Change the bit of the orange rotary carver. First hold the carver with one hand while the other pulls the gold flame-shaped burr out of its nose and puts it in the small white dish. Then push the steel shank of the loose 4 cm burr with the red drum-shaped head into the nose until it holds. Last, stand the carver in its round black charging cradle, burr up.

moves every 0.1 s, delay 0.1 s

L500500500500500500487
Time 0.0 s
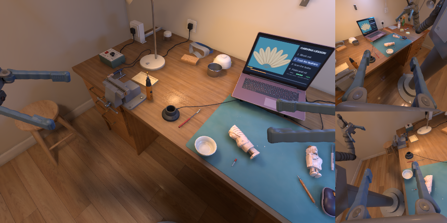C550 R558576307422546543557522579124e620619239 L435572318593535510505514401124e377616261

L502502502500499499500
L504504506500498499474
L509508513500495497500
L514513520501492496487
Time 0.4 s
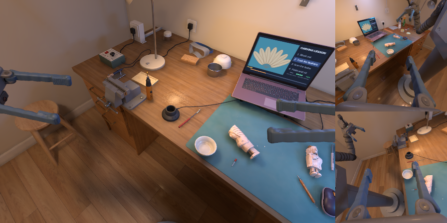C550 R558576307422546543557522579124e620619239 L437574321594533513509514401093e378617261

L520519529501488493500
L525525537501484492486e545534494
L529529544501481490500e556538492
L532531548501480489500e563538490
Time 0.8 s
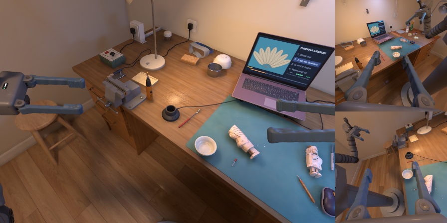C550 R558576307422546543557522579124e620619239 L444581331593525527524514404071e391628259

L526526540501483491500e543526485
L516516524e507508480
L507507510e473492476
Le454480475
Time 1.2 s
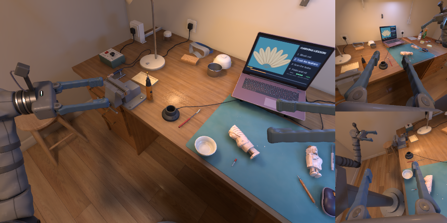C549 R562576311422546543557522579124e623619243 L454588345590518541539512409071e402633258

L500500500500499500500e448473475
L500500500e447468477
Le448463479
Le449459481
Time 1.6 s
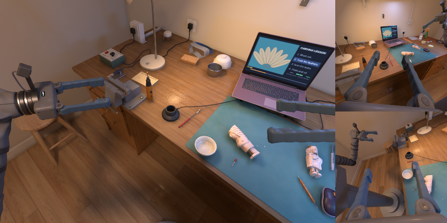C550 R558576307422546543557522579124e620619239 L451587341589518541539512409071e381623247

Le452455484
Le454452487
Le458449490
Le461446493
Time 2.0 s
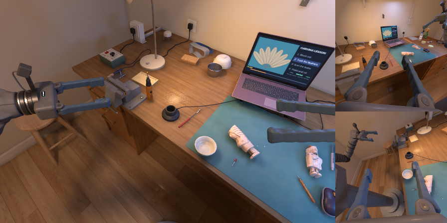C550 R558576307422546543557522579124e620619239 L451587341589518541539512409071e365607242

Le465445496
Le469445498
Le474446501
Le478448503
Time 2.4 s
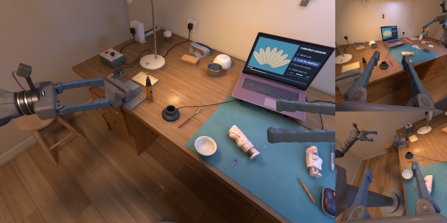C550 R558576307422546543557522579124e620619239 L451587341589518541539512409071e354589241

L501502503500499499487e484456506
L510511517501493496500e494482513
L520522533501486493500e506511522
L529530545501481490500e516533530
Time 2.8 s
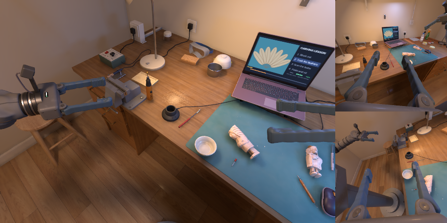C550 R558576307422546543557522579124e620619239 L453590346587514547545511412058e351580245

L533532549501479489500
L534532549501479489500
L533532548501479490500e524526548
L529532545499479492500e524518550
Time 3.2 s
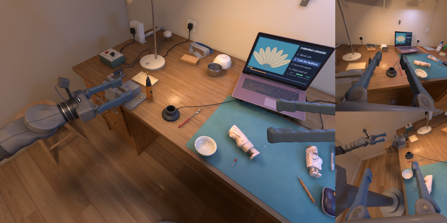C550 R558576307422546543557522579124e620619239 L464601362575504566566505425058e358593258

L524532542497479494500e525515549
L518532537494479498500e525511545
L514532533491479500500
L509531529488480503500
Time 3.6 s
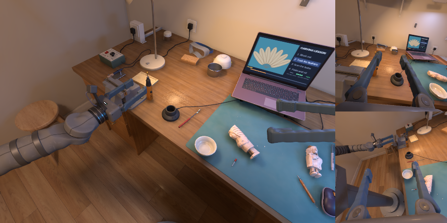C550 R558576307422546543557522579124e620619239 L470611375558503582582498443058e367598272

L506530526486481505500
L503530524485481506500
L502530523485481506500
L502530522485481506500
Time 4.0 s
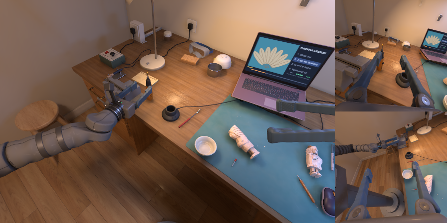C550 R558576307422546543557522579124e620619239 L472622385535521591593495465058e375601283

L502529522485481506500
L501528521485482506500
L501526520486482505500
L501523517487485505500
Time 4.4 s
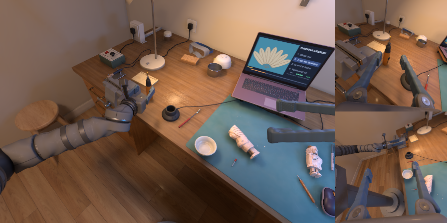C550 R558576307422546543557522579124e620619239 L472631391517536592598497483058e388607291

L502519514489487504500
L501514510492490503500
L501510507495493502500
L500505504497496501500
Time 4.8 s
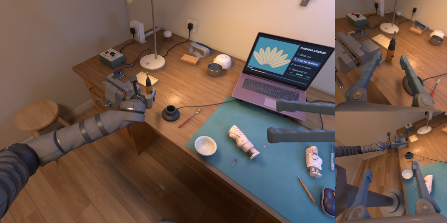C550 R558576307422546543557522579124e620619239 L473636395504546589600500495058e397610296

hold
hold
hold
L500503505500500500497
L500506510
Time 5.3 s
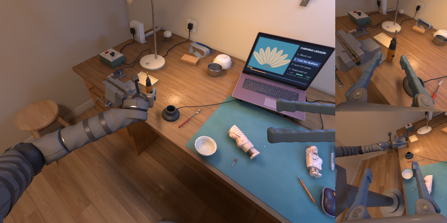C550 R558576307422546543557522579124e620619239 L473637395503547588600500497058e399610296

L501511518
L502514525
L502516529
L501517530
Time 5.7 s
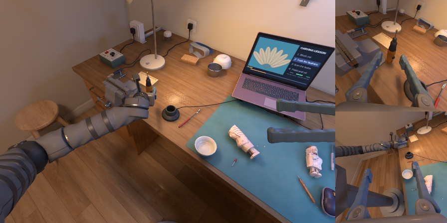C550 R558576307422546543557522579124e620619239 L473641403502547588600500497055e402610299

L501515527
L501513522
L501509516
L501505511
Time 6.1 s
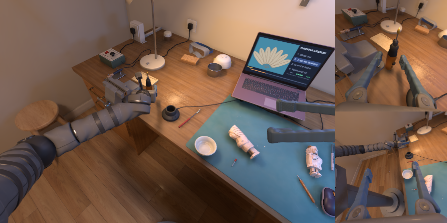C549 R562576311422546543557522579124e623619243 L477646415502547588600500497055e410609306

L500503506
hold
hold
L500500500500500500460
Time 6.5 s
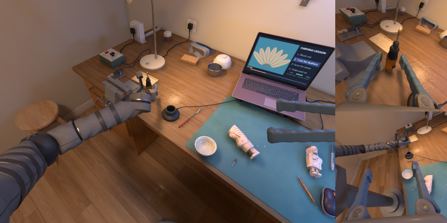C550 R558576307422546543557522579124e620619239 L474646412503547588600500497055e407608303

L500500500500500500460
L500500500500500500460
L500500500500500500460
L500500500500500500469
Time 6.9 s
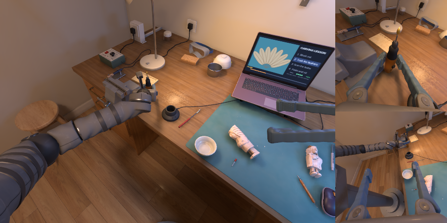C550 R558576307422546543557522579124e620619239 L474646412503547588600500497031e407608303

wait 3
L500497500
R500500501500500500484 L500493499
R497501506499500498500 L502486497500501501500
R494503513497499496468 L506481493500502502500
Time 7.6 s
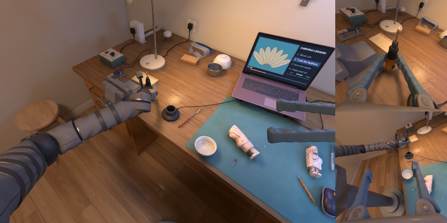C549 R561577312422546543557522579122e624619244 L477645416503547588600500497031e410608307

R488506525494499493500 L512476487500504504500
R483509536491498490475 L519473479499506505500
R478511545488498488500e517459558 L527472470499509508500
R476513551487498486483e510455568 L534474462498512510500
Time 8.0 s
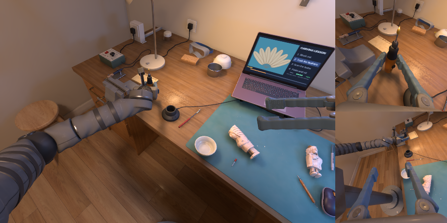C550 R554578316426555538557523578076e626609251 L478637407505548588600505492031e405606304

R474514554487499485500e500455573 L540478455498514512500
R474514555487499484483e490455573 L544482450497515513500
R474513555487499484500e482455572 L546487448497516513500
R474513556487498484484e474455570 L547491447497517514500
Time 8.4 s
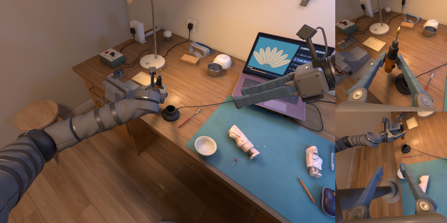C550 R544583335437574524560526576044e624594275 L493630390512552585595519474031e408606305

R473513556487498484500e467455566 L547495447498517514500
R473513555487498484500e462456561 L546498449498516513500
R473516549488498486500 L540499455498514511500
R474520542490499488500 L533500462498512510500
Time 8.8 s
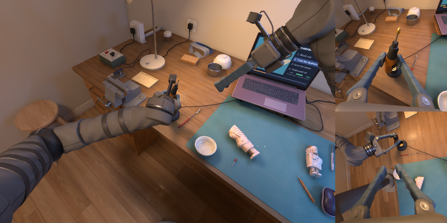C549 R540588356449585511562527573028e617580301 L510629380519555581586531459031e418608311

R476526531493499491500 L525500471498509507500
R479530520496500494500 L518500480499506505500
R483528510 L510500489499503503500
R488522504 L505500495
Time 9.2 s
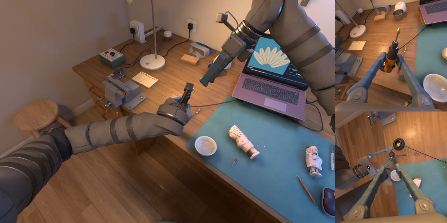C550 R529596361458591503564527572028e604577304 L514629366522558578579537450031e419608307

R493513502
hold
hold
hold
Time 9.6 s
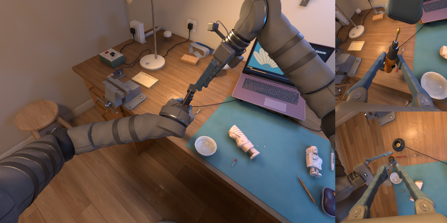C549 R530600366459591503564527572028e606579308 L519629370522559578578537450031e423609312

hold
R498503500500500500497
R496508500
R493514501
R491519501
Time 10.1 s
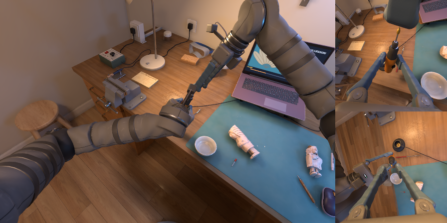C550 R526602362458591503564527572025e602580303 L515629365522559578578537450031e420608307

R490522501e491516499
R489523501
R490521501
R491518501
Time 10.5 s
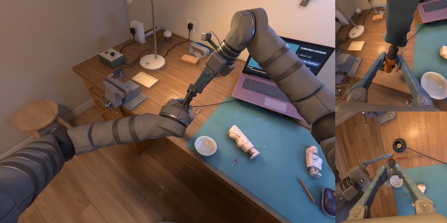C550 R522610362458591503564527572025e599585303 L515629365522559578578537450031e420608307

R494514501
R495510500
R497506500
hold
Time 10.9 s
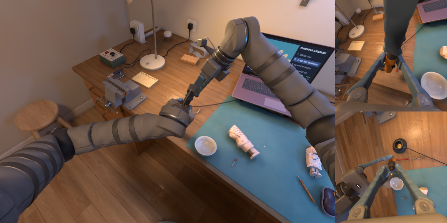C549 R524614367459591503564527572025e602588307 L519629370522559578578537450031e424609312

hold
R500500500500500500475
hold
hold
hold
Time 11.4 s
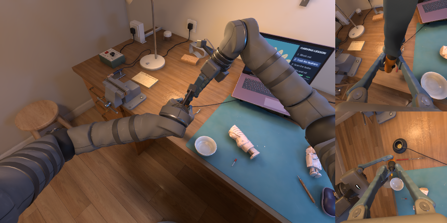C550 R520613363459591503564527572022e598587303 L515629365522559578578537450031e420608307

hold
L500500500500501500500
hold
hold
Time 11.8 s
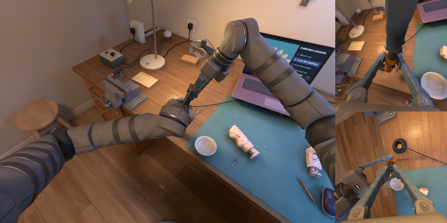C550 R520614363459591503565527572011e598587303 L515629365522559578578537449031e419608307

hold
R500500500506486500500
R500500500512473499500
R500499500517463499500
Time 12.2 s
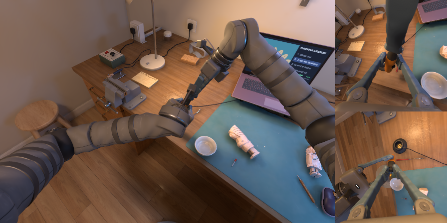C550 R520614363459591503559524577011e599586303 L515629365522559578578537449031e419608307

R500499500518460499500e507491501
R501499500519459499500e506492500
R501500500519459499500
R500500500519459499500
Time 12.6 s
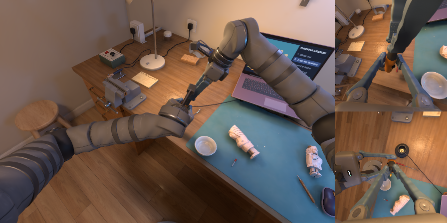C550 R520613363459591503513502599010e601583303 L515629365522559578578538449031e419608307

R500500500518461499500
R500499500513472499500
R500499500507484499510
R500500500503494500508
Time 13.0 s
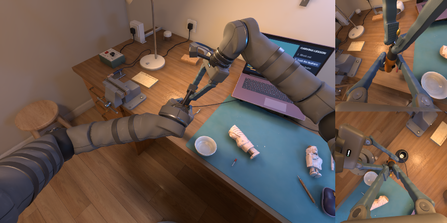C550 R520613363459591503478487597010e602580303 L515629365522559578578538449031e419608307

R500500500
hold
hold
R500500500
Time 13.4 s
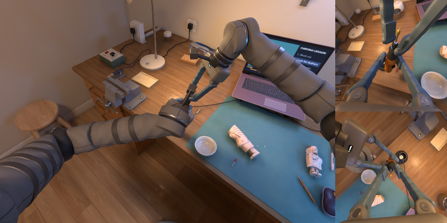C550 R520613363458591503476486596020e603580303 L515629365522559578578537449031e419608307

R500499500
R502496500
R504491500
R506488500
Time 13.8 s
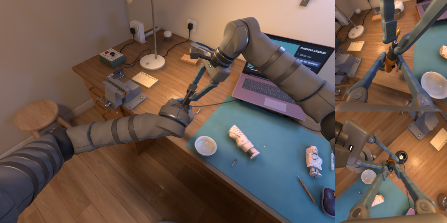C550 R521612363458591503477486596019e603579303 L515629365522559578578537449031e419608307

R506487500
hold
hold
R501499499
